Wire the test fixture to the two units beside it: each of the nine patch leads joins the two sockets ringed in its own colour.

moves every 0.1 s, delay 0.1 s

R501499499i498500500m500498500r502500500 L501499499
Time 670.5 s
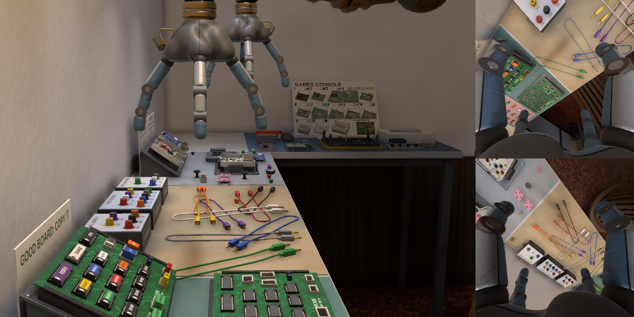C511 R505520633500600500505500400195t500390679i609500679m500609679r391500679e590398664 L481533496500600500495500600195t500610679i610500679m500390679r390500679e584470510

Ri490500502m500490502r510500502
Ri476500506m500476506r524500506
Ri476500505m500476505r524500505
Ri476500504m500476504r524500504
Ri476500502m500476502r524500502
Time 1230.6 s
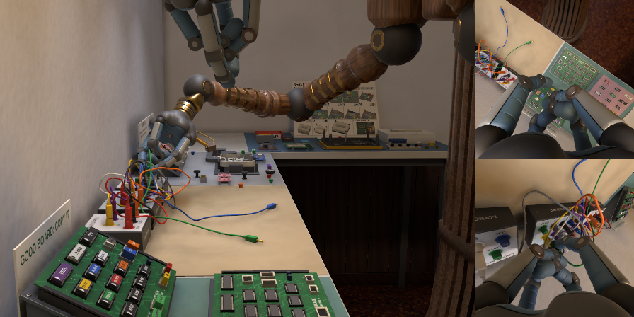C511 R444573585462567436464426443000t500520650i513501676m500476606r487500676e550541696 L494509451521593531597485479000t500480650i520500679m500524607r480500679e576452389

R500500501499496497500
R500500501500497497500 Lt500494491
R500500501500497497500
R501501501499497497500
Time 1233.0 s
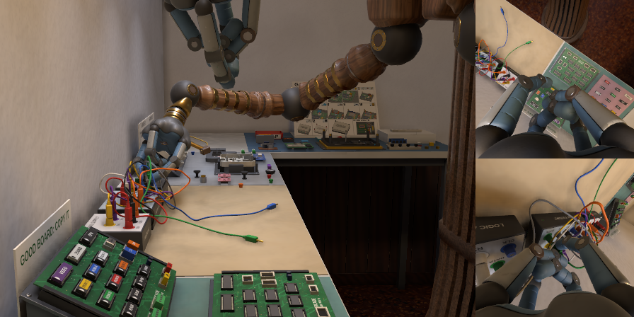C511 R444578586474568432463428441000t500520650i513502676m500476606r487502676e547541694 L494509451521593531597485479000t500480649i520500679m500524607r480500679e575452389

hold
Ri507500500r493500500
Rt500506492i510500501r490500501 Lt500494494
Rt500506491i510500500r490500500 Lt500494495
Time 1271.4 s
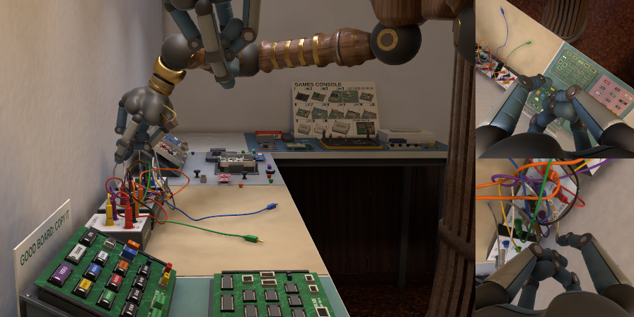C511 R430562575450587506414450511000t500521649i520500679m500476605r480500679e506505666 L494509451521593531597485479000t500480649i520500679m500524607r480500679e576452389

Rt500505492
Lt500494494
Rt500505492 Lt500494493
Rt500505494 Lt500494491
hold
Rt500505495
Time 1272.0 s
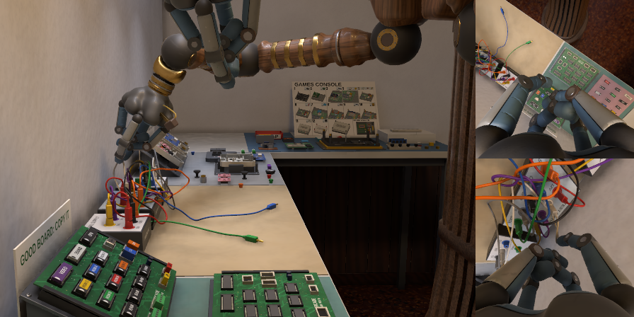C511 R430562575450587506414450511000t500521648i520500679m500475604r480500679e506505666 L494509451521593531597485479000t500480648i520500679m500524607r480500679e576452389

Lt500494493
Rt500505492
R501499501500501500500t500505492m500498507 Lt500494494
R501497499500503498500t500505493 Lt500494495
R501495496499506496500
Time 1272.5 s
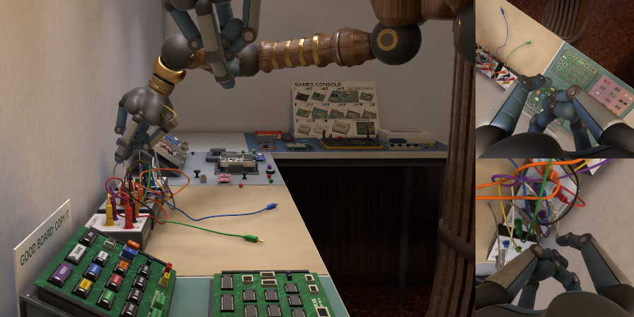C511 R430562575451587507414451512000t500521646i520500679m500476605r480500679e505505665 L494509451521593531597485479000t500480649i520500679m500524607r480500679e576452389

R502494494499510495500t500505495m500499508 Lt500494494
R502493493498512494500t500505495e489496480 Lt500494493
R502493493498514492500t500505495m500499508 Lt500494491
R502494492498514492500t500505496 Lt500494491
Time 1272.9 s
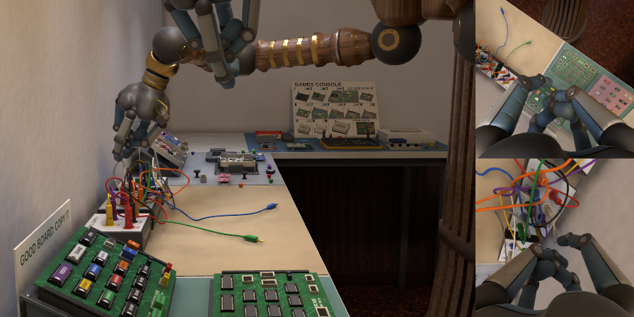C511 R430560572460591512413459526000t500521648i520500679m500475605r480500679e501503657 L494509451521593531597485479000t500480650i520500679m500524607r480500679e576452389

R503496491497514492500t500505496
R503498492496515493500
R502499492496515493500t500506492
R502502492496514493500e493504480 Lt500494494
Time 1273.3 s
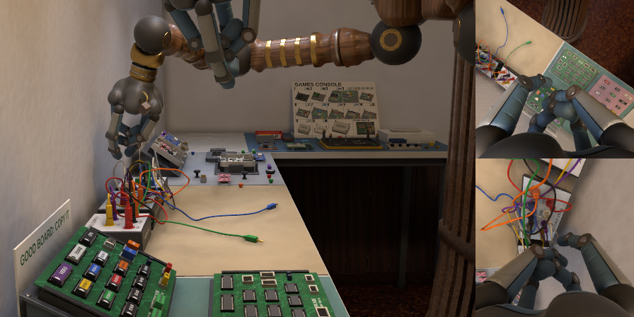C511 R432559567475596514417471548000t500520649i520500679m500476605r480500679e497505648 L494509451521593531597485479000t500480648i520500679m500524607r480500679e576452389

R503505492496514493500e495501485 Lt500494495
R504509492496512495500e496497489
R503514495497508497500t500505494e498496495 Lt500494494
R502516498t500505495
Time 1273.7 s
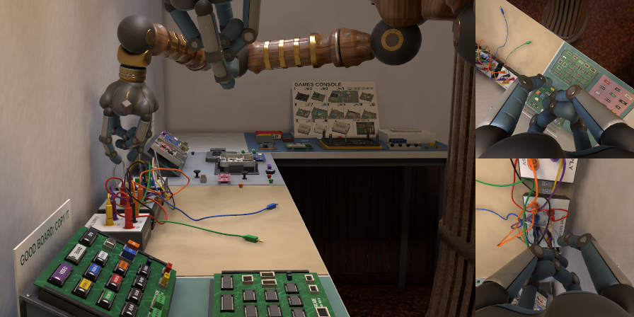C511 R433562563486598513426481564000t500521648i520500679m500476605r480500679e496504644 L494509451521593531597485479000t500480650i520500679m500524607r480500679e576452389

R501516500 Lt500494491
R501516500t500505495
R501514501t500505495
R501511501 Lt500494493
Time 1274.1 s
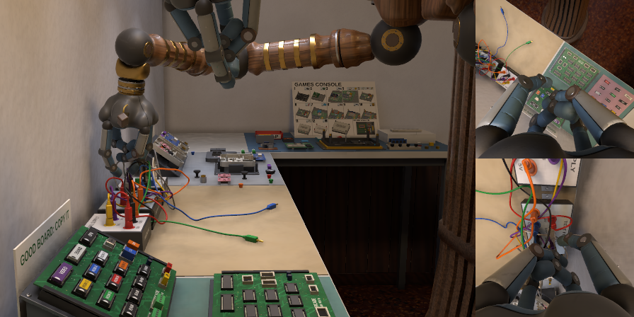C511 R433569563487598512427482566000t500521649i520500679m500475605r480500679e496507644 L494509451521593531597485479000t500480648i520500679m500524607r480500679e576452389

R501509502t500506492
R501507502 Lt500494494
Lt500494495
hold
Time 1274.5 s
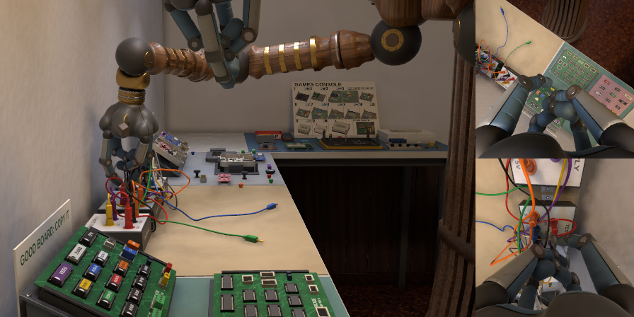C511 R433573563487598512427482566000t500521648i520500679m500476605r480500679e497510644 L494509451521593531597485479000t500480649i520500679m500524607r480500679e576452389

Rt500505494 Lt500494494
Rt500505495
Lt500494491
Rt500505495
Ri486500495r514500495
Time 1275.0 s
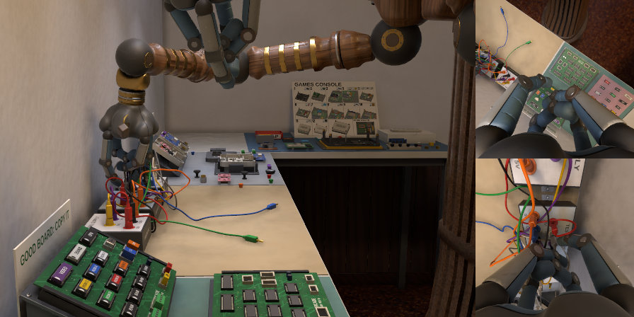C511 R433573563487598512427482566000t500521649i520500679m500475605r480500679e497510644 L494509451521593531597485479000t500480648i520500679m500524607r480500679e576452389

Ri480500488r520500488 Lt500494493
Rt500506492i480500488r520500488
Ri481500487r519500487 Lt500494494
Ri481500486r519500486 Lt500494495
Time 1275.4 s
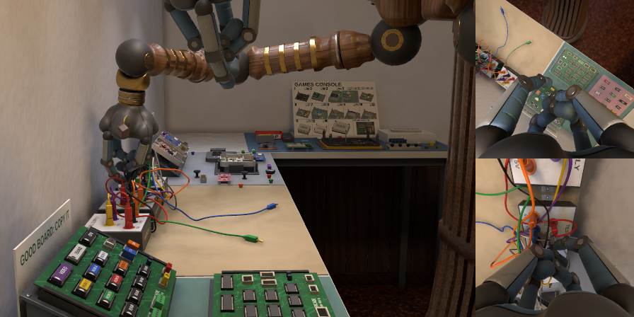C511 R433574563487598512427482566000t500521648i511500674m500476605r490500674e497510644 L494509451521593531597485479000t500480649i520500679m500524607r480500679e576452389

hold
Rt500505494 Lt500494494
Rt500505495 Lt500494493
Lt500494491
hold
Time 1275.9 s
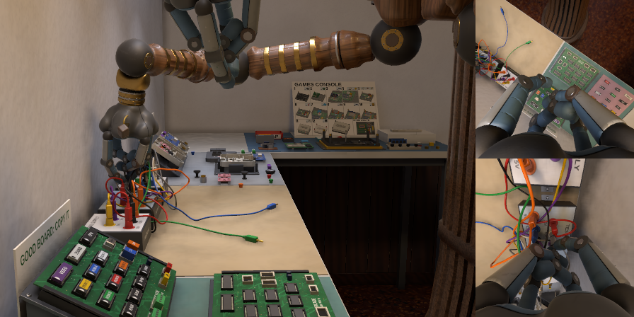C511 R433574563487598512427482566000t500521649i511500674m500475605r490500674e497510644 L494509451521593531597485479000t500480649i520500679m500524607r480500679e576452389

hold
Lt500494493
hold
Lt500494494
R501498501 Lt500494495
hold
Lt500494494
Lt500494493
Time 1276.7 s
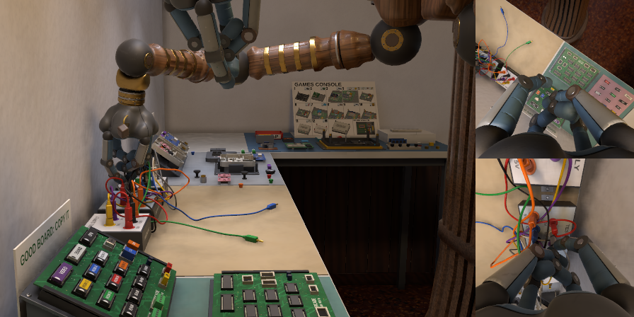C511 R433574563487598512427482566000t500521649i511500674m500476605r490500674e497510644 L494509451521593531597485479000t500480651i520500679m500524607r480500679e576452389

Lt500494491
R502502500
R502507500e500502498
R502512501e500504498 Lt500494493
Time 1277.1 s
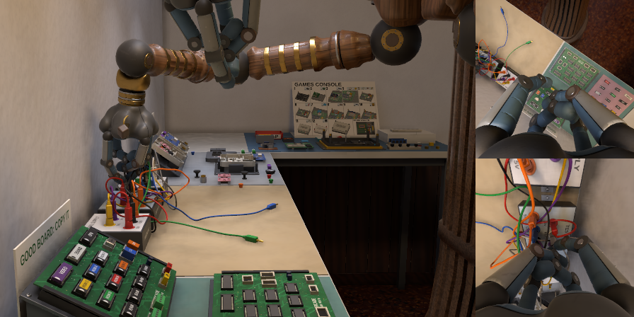C511 R433574563487598512427482566000t500521649i510501674m500476605r490501674e497510644 L494509451521593531597485479000t500480648i520500679m500524607r480500679e576452389

R502517501t500505493e501509498
R501519501t500505492e501511497 Lt500494494
R501523502e501512497 Lt500494495
R501526502t500505494
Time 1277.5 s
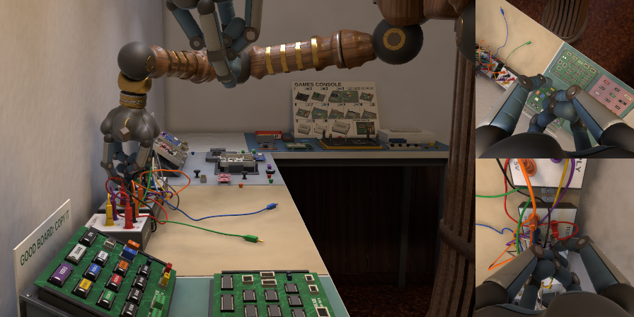C511 R433575562486598512427481566000t500521647i510503673m500476605r489503673e497510643 L495509451521593531597485479000t500480649i520500679m500524607r480500679e575452389

R501528502 Lt500494494
R500528503 Lt500494493
Lt500494491
Lt500494491
hold
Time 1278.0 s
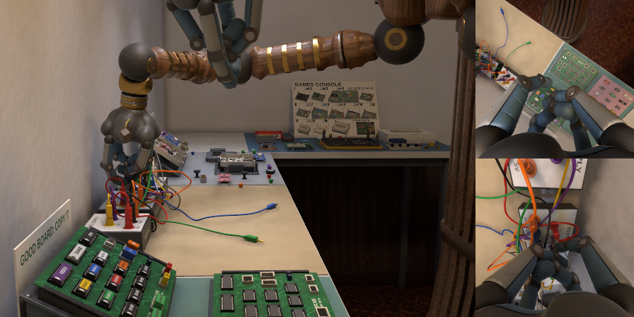C511 R433576562486598513427481566000t500521647i510505671m500475604r489505671e496511643 L495509451521593531597485479000t500480649i520500679m500524607r480500679e575452389

Lt500494493
R500520504
R500511504 Lt500494494
R500504504 Lt500494495
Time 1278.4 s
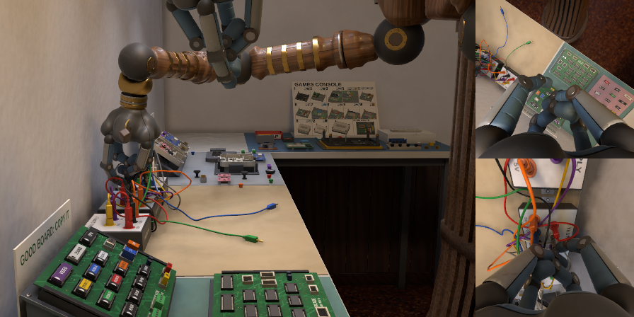C511 R433575562486598513427481566000t500521647i510504672m500476605r489504672e496511643 L494509451521593531597485479000t500480649i520500679m500524607r480500679e575452389

R500499503499500499500
R501498502 Lt500494494
Rt500505495 Lt500494493
Rr519501487 Lt500494491
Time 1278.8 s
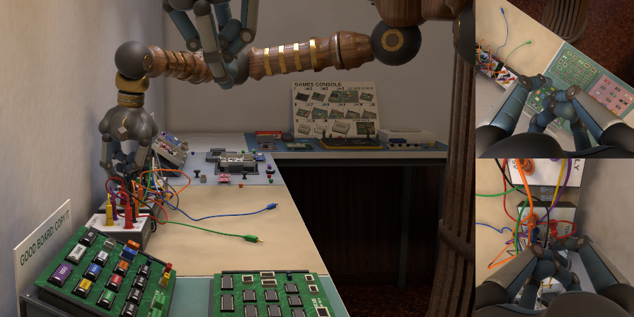C511 R433575563487598512427482566000t500521648i510500673m500475605r490500673e496511643 L494509451521593531597485479000t500480650i520500679m500524607r480500679e576452389

Rt500505496i481501487
Rr519500487
Ri481500487 Lt500494493
R502500501
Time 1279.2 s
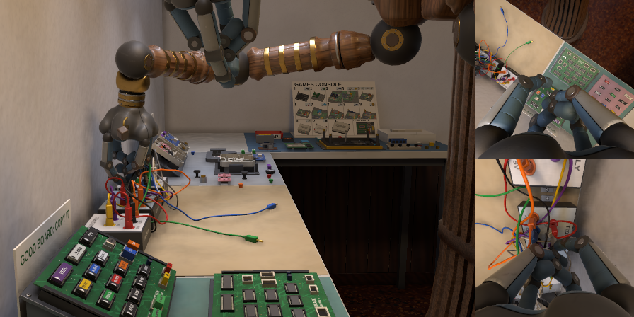C511 R433575563487598512427482566000t500521649i510501673m500476605r490501673e497511644 L494509451521593531597485479000t500480648i520500679m500524607r480500679e576452389

R502501501 Lt500494494
Re499498498 Lt500494495
hold
Lt500494494
Lt500494493
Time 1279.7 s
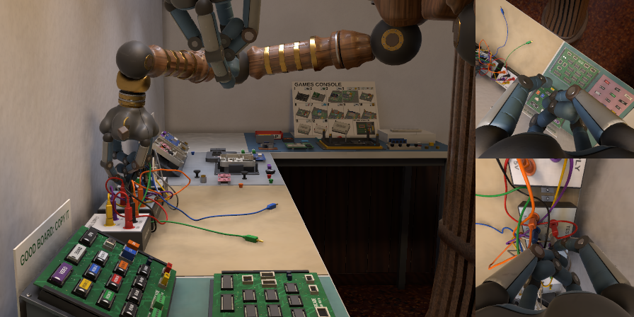C511 R433575563487598512427482566000t500521649i510501673m500476605r490501673e497510644 L494509451521593531597485479000t500480651i520500679m500524607r480500679e576452389

Ri510500501r490500501 Lt500494491
hold
Rr490500501
Rt500505492i511500501r488500502 Lt500494493
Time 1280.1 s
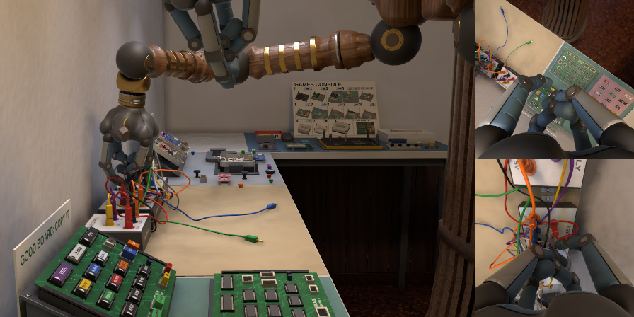C511 R433575563487598512427482566000t500521649i518501674m500476605r482501674e497510644 L494509451521593531597485479000t500480648i520500679m500524607r480500679e576452389

Ri505499503r495499503
Ri500499503r500499503 Lt500494494
Ri494499502r505499502 Lt500494495
Ri496500502r503499502
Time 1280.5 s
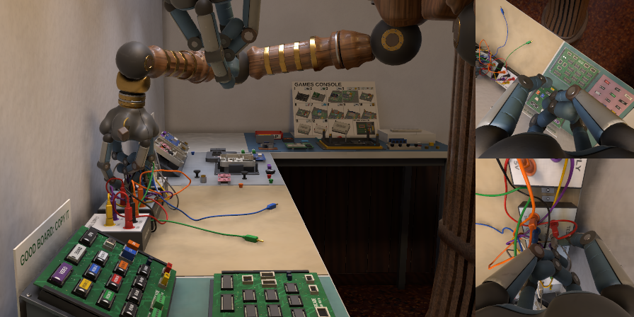C511 R433575563487598512427482566000t500521647i521500677m500476605r479500677e497510644 L494509451521593531597485479000t500480650i520500679m500524607r480500679e576452389

Rt500505495i498500502r501500502 Lt500494494
Rm500499508 Lt500494493
Rt500505496 Lt500494491
Lt500494491
hold
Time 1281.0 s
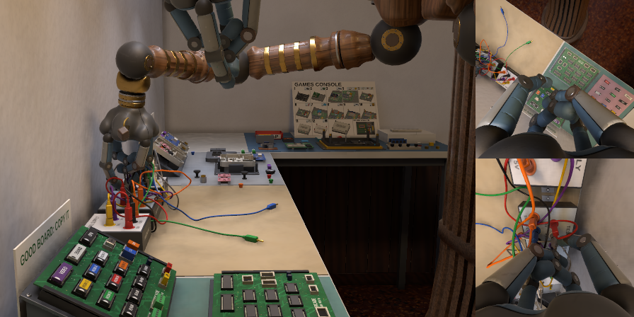C511 R433575563487598512427482566000t500521649i520500679m500476605r480500679e497510644 L494509451521593531597485479000t500480649i520500679m500524607r480500679e576452389

Rt500506492 Lt500494493
R501496501 L501502504499501500500
R501487501 L501510512498502498500t500494494
R501475502 L501519522497503497500t500494495
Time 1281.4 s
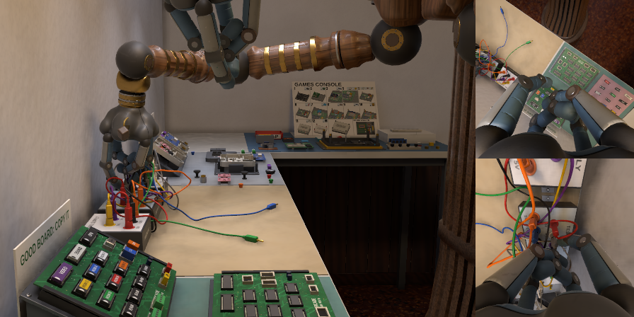C511 R433574563487598512427482566000t500521648i520500679m500476605r480500679e496509644 L494510452522593530596484478000t500480649i520500679m500524607r480500679e574452389

R501463502t500505494e497481499 L501526531495504496500e469503510
R503456505500497500500t500505495e498476502 L502531536494505494500t500494494e462503515
R508454512499492500500t500505495e502477513 L502533538494506494500t500494493e457506518
R514457521498488500500t500505495e508475526 L501535539494506495500t500494491e455508521
